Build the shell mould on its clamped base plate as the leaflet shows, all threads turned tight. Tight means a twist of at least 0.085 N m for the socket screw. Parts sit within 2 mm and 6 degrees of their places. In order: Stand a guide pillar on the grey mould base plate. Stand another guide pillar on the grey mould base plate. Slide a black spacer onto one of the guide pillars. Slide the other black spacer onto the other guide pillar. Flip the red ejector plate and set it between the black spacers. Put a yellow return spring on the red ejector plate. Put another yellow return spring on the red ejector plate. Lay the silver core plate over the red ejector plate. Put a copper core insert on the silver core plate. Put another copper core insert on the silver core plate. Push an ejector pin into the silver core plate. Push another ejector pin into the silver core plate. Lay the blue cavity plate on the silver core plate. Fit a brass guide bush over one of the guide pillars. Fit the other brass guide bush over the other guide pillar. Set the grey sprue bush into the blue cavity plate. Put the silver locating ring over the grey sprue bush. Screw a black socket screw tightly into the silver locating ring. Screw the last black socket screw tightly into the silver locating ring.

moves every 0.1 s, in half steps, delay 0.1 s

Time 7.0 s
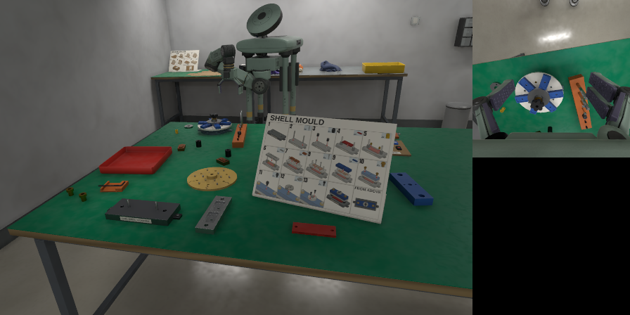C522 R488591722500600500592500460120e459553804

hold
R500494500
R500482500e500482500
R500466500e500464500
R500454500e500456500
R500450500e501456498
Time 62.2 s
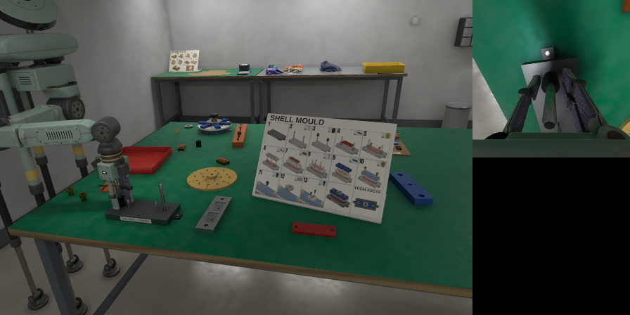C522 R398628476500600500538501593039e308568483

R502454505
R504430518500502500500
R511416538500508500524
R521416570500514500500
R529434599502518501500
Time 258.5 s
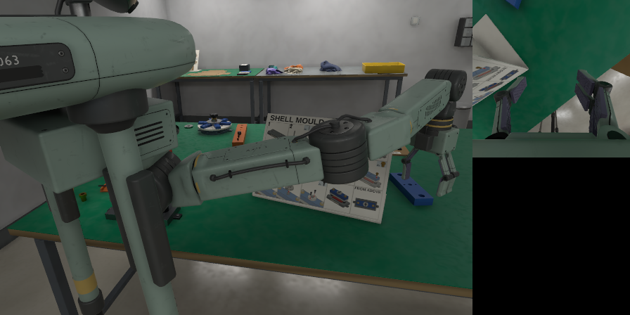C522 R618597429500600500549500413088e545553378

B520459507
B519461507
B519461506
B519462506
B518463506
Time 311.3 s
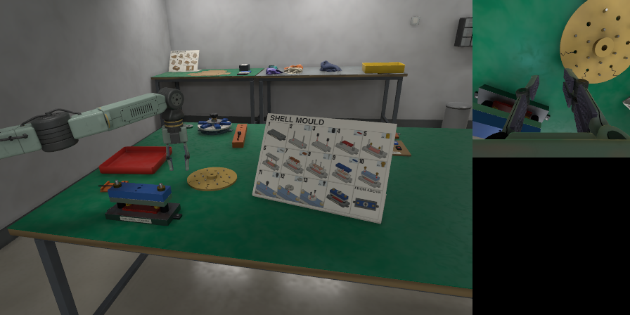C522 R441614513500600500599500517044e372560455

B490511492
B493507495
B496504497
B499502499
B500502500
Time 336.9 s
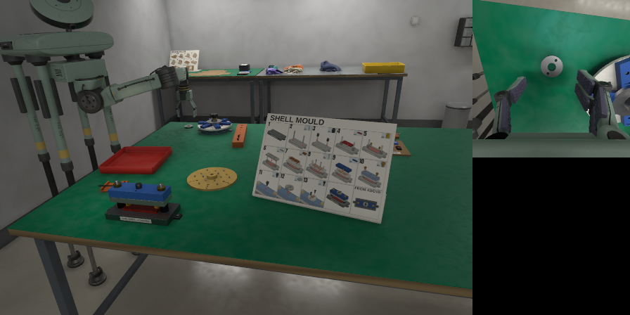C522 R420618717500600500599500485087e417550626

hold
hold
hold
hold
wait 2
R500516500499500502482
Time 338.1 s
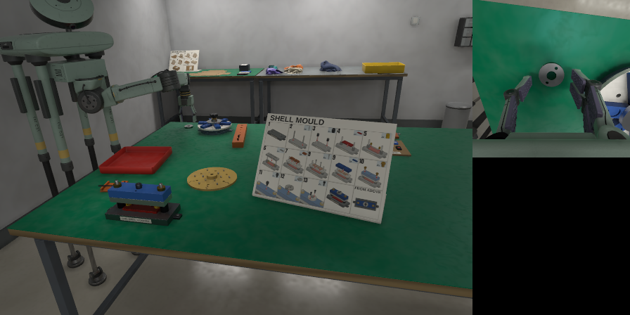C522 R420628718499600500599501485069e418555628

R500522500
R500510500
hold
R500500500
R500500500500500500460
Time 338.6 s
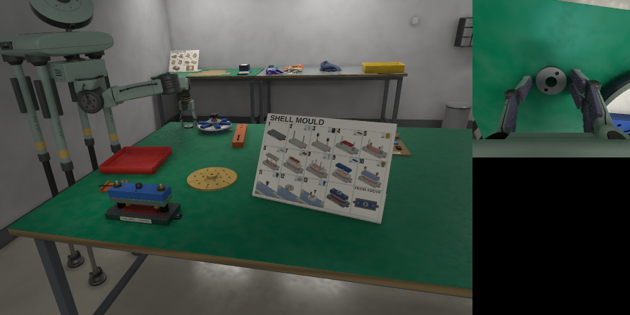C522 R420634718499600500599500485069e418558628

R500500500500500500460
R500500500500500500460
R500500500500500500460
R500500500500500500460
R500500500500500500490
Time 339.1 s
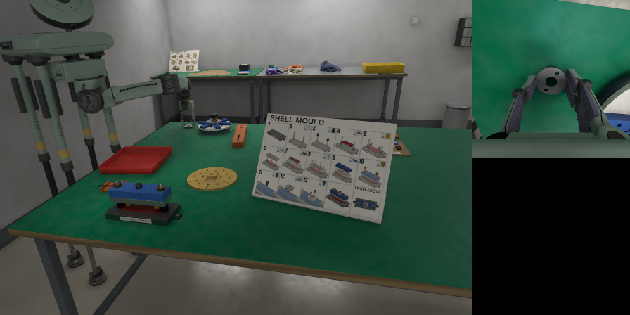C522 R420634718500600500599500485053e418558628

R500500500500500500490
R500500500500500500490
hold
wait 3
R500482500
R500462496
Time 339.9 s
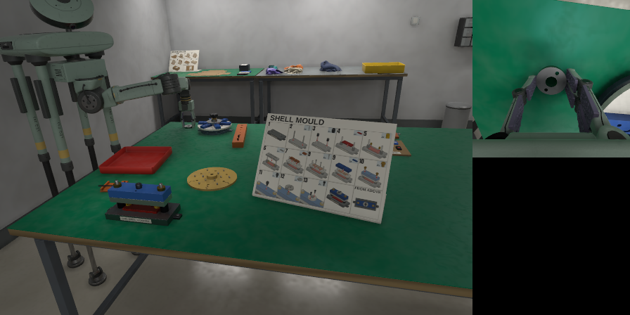C522 R420634718499600500599501485052e418558628

R500448470500498500500
R499442438
R501446405500498500500
R500458386499496502500
R501472376499494502500
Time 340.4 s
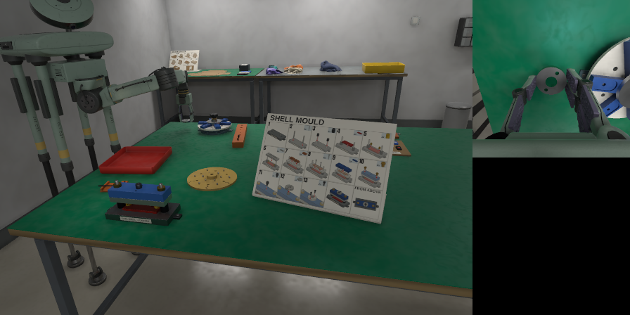C522 R420620702500600500599500487052e418550615

R502478369499494502500
R498484372499494502500
R499486370497494501500
R500486373497494501500
R500486368499492502500
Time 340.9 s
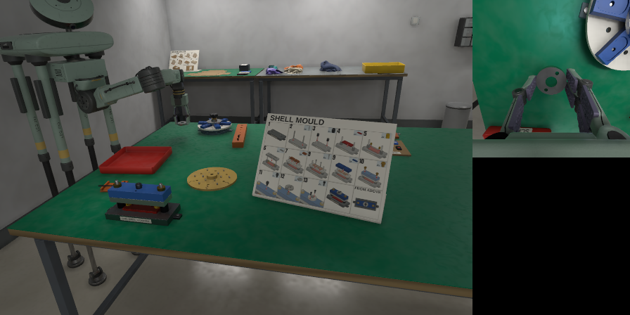C522 R420615668500600500600500493052e410546581

R499488370499492502500e430510385
R499488370497492501500
R500488373497492501500
R500488373499492502500
R499486370499492502500
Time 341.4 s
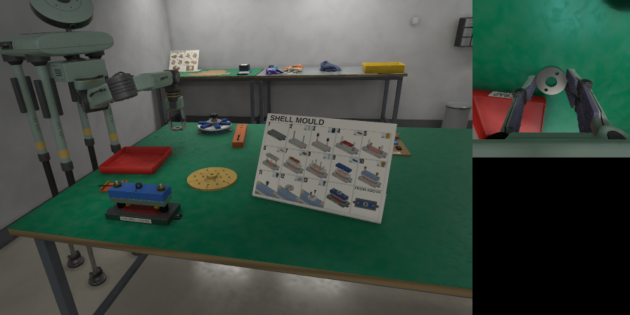C522 R419612632500600500600500500052e389547551

R501486371500490500500
R500488373500490500500
R499488370497492501500
R500488368497492501500
R502488374499490502500
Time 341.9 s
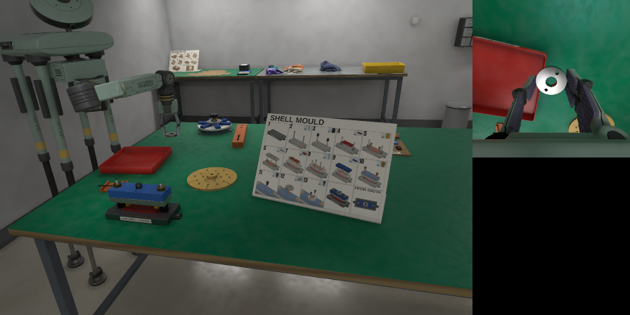C522 R419608597500600500600500509052e360551532

R502488369500490500500
R500486368498492499500
R499486370498492499500
R499486370497492501500
R500488373497492501500
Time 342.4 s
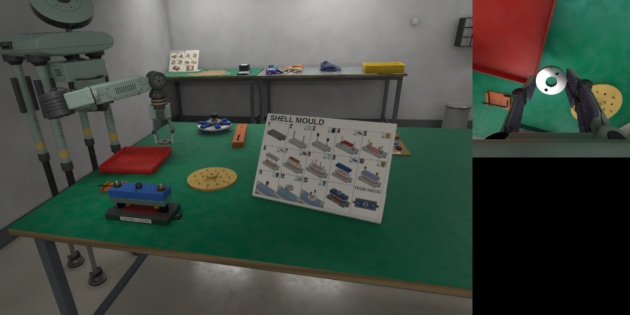C522 R418605562499600501598500517052e338556526

R500488373498492499500
R502490374498494499500e471478503
R503488372498494499500e482474504
R501486371498494499500e492486502
R501488371498494499500
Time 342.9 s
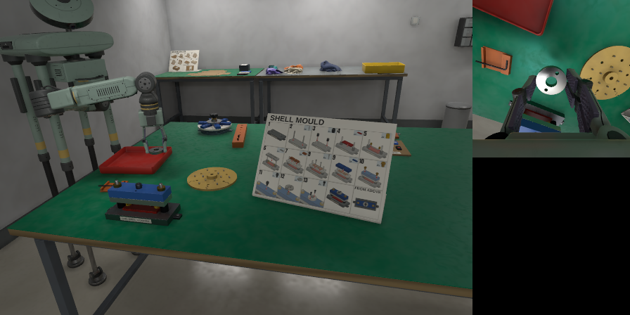C522 R418602527499600500597500524052e329554526

R503488372
R503488372497496501500
R502488381497496501500
R503490393
R502490403
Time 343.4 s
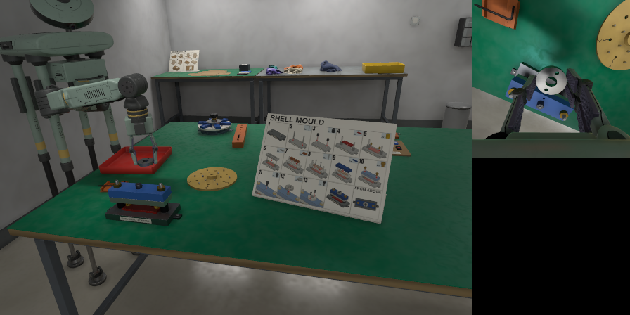C522 R418599494499600501596501528052e334553526

R502492415
R505492432
R504494446
R505496462
R504496475
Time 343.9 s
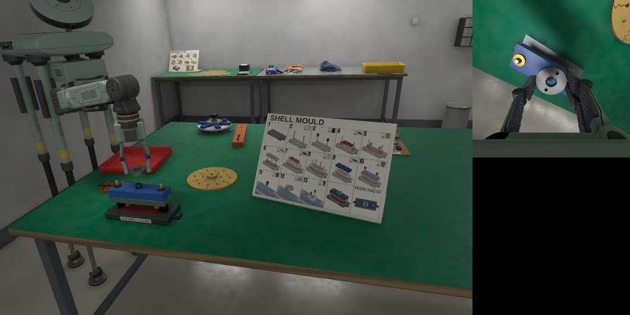C522 R417597474499600500596501528052e346552528

R504496488
R502498496
hold
hold
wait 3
R499512502500498500500
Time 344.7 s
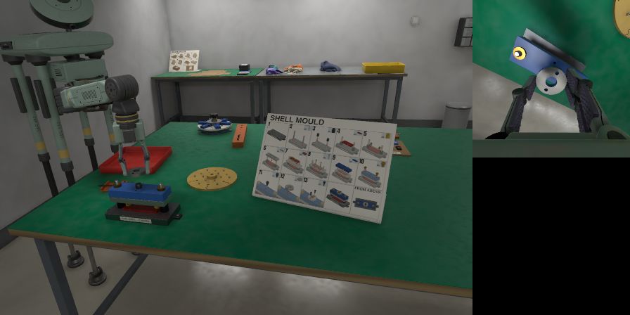C522 R418597471499600500596501528052e350552528

R499526502
R499534502
R499536502
R497530501
R499520502
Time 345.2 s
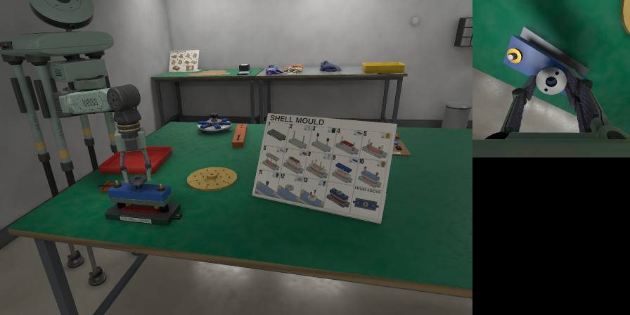C522 R417604472499600499596501529052e347555527

R500508500
R500502500
hold
hold
R500506500
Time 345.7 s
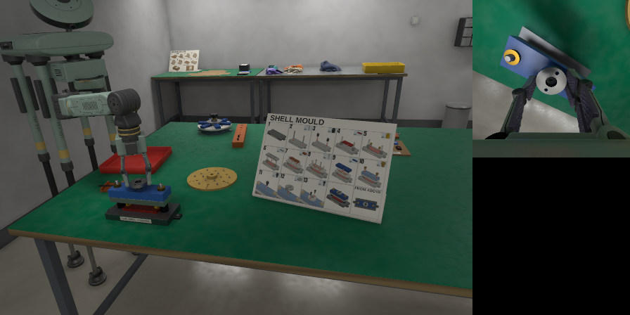C522 R417607472499600500596501529052e347557527

R500514500
R500516500
R500512500
R500506500
hold
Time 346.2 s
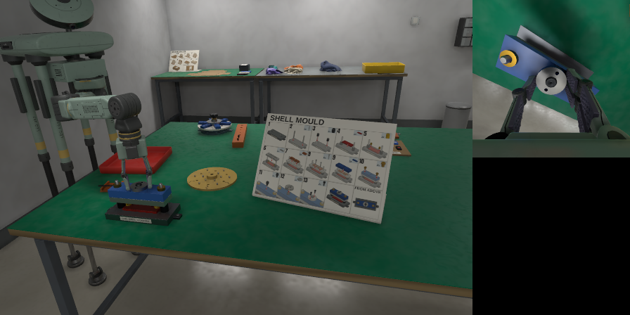C522 R417610472499600500596501529052e346558527

hold
R502502501500500500512
hold
hold
hold
hold
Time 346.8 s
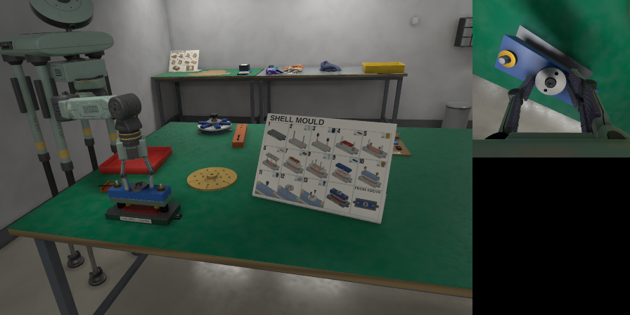C522 R417610472499600500596501529064e346559527

hold
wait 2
R499490502
R502474505
R512464524500500500479
R528462554500498500500
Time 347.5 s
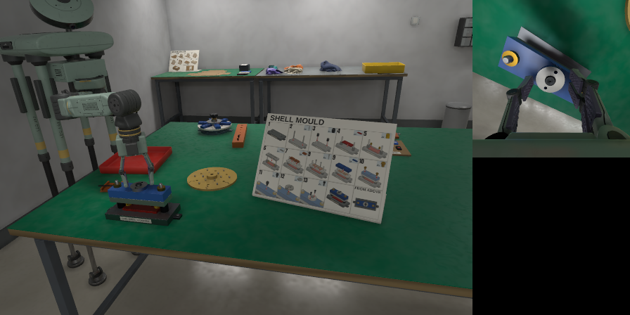C522 R418606473500600499596501528065e346557527

R544472583
R553488604500498500500
R559504618502496501500
R558510617
R561514619503498499500
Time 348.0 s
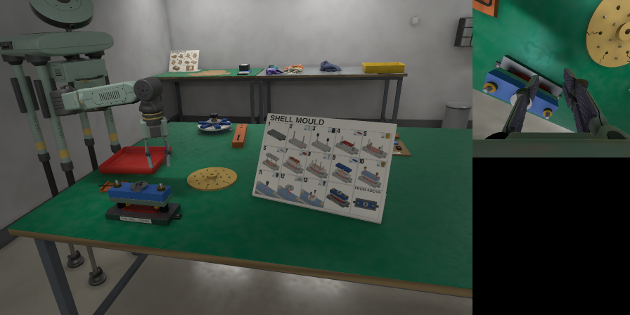C522 R431602499499600499595501531044e346554527

R560514616503496499500
R561516619
R559516618500496500500
R559514618500496500500
R561514619501496498500
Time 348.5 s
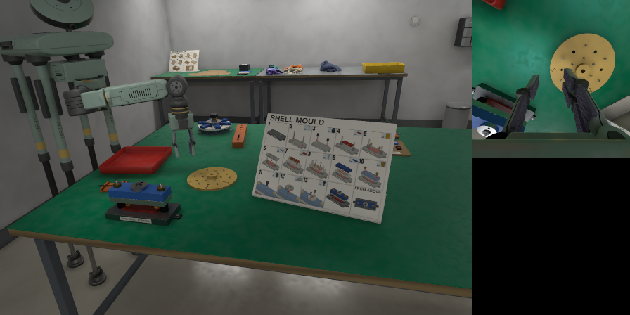C522 R448606531499600499594501534044e356555530

R560514616503496499500e565514526
R561516619502494501500
R558514615
R560514616501496498500
R559514618501496498500
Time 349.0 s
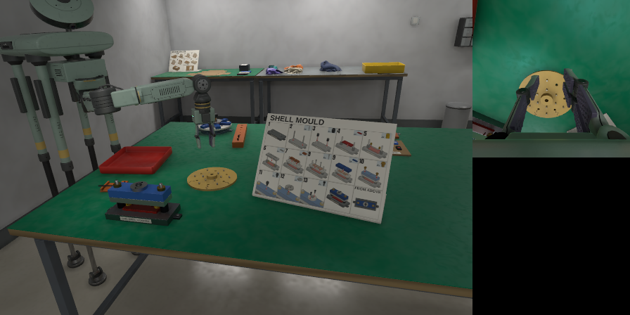C522 R464610563499600500593501538044e376557538

R559516618501496498500
R561516619501496498500
R558514615501496498500
R557514614
R556514607
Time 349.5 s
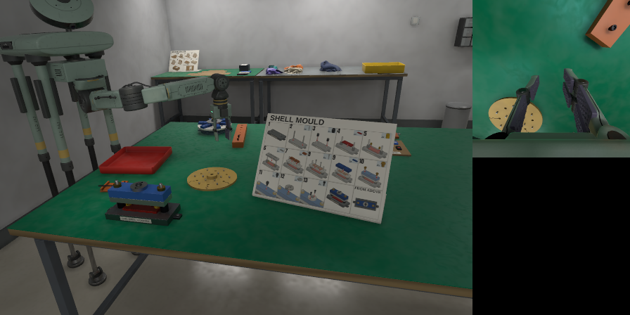C522 R481614595499600500591501541044e397558555

R551512595500498500500
R543510584
R535508571
R529508556
R523506542
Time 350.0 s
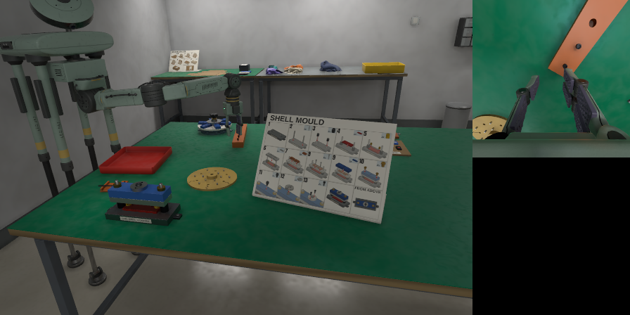C522 R493617618499600500591501542044e411560577

R515504531
R508502518
R505500507
R502500501
hold
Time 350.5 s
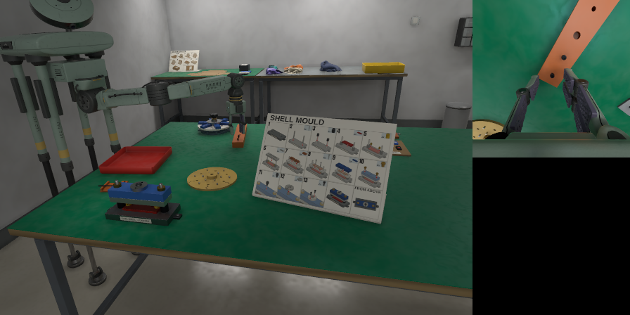C522 R496618624499600500591501542044e415561585

hold
hold
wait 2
R501512498499500497477
R501526498
R501534498
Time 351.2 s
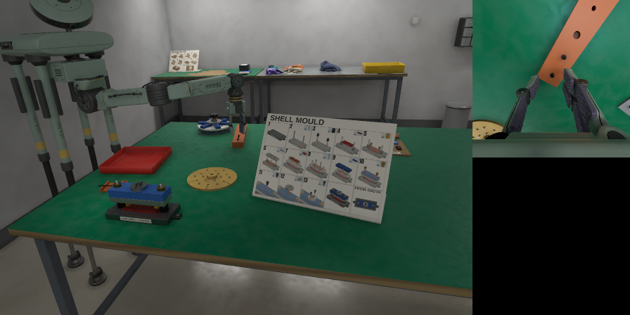C522 R496619624500600500591500542043e414561585

R503528499
R500518500
R499508502
R500504500
hold
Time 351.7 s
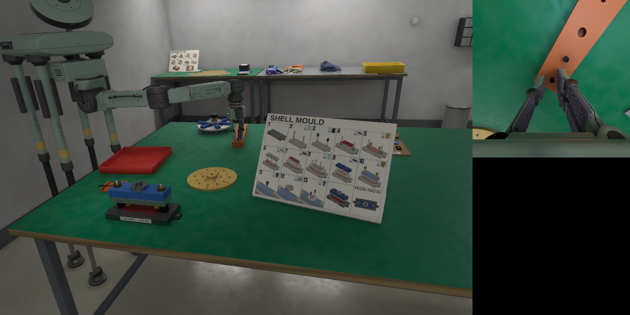C522 R496625624501600500591500542021e414564584

hold
R500500500500500500479
hold
hold
hold
